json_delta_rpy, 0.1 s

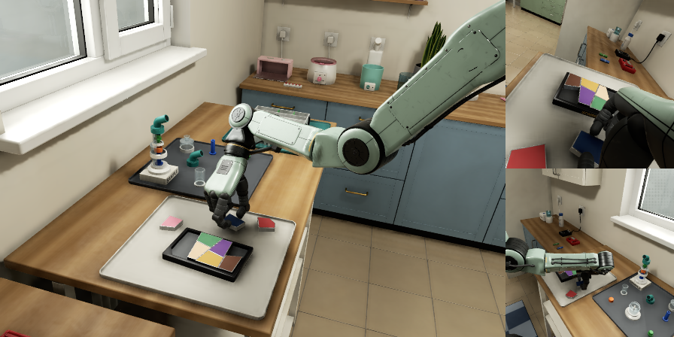R 566 82 839, -20 -1 -98, -7 100 1, 18, tips 23 30 129, 23 80 131, 8 54 76, -13 51 67. Camera 12 751 1450, 53 -71 -46, -78 -63 6

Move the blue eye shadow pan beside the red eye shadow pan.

{"arm": {"position": {"x": 0.4, "y": 0.2, "z": -1.6}, "grip": 0.02, "thumb": {"thumb_x": 0.0, "thumb_y": -1.3, "thumb_z": 0.6}, "index": {"index_x": -0.2, "index_y": 1.6, "index_z": 0.2}}}
